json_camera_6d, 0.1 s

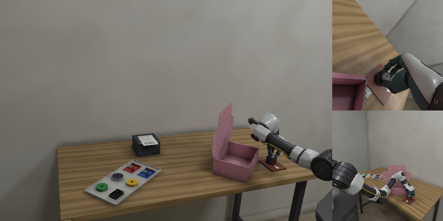R 519 217 1490, -4 95 32, 77 -17 62, 11, tips 10 32 124, 26 58 125, 1 58 124, -10 42 56, -22 42 51. Base. Camera 1510, 4 -95 -32
{"arm": {"position": [0.519, 0.217, 1.490], "rotation": [-0.640, -0.271, 0.719, 0.767, -0.173, 0.618], "gripper": 0.011, "thumb": [0.010, 0.032, 0.124], "index": [0.026, 0.058, 0.125], "middle": [0.001, 0.058, 0.124], "ring": [-0.010, 0.042, 0.056], "little": [-0.022, 0.042, 0.051]}, "base": [0.000, 0.000, 0.000]}

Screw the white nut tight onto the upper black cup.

{"arm": {"position": [0.520, 0.216, 1.491], "rotation": [-0.490, -0.297, 0.820, 0.871, -0.120, 0.477], "gripper": 0.000, "thumb": [0.023, 0.068, 0.106], "index": [0.021, 0.041, 0.118], "middle": [0.005, 0.043, 0.117], "ring": [-0.011, 0.043, 0.055], "little": [-0.022, 0.042, 0.051]}, "base": [0.000, 0.000, 0.000]}
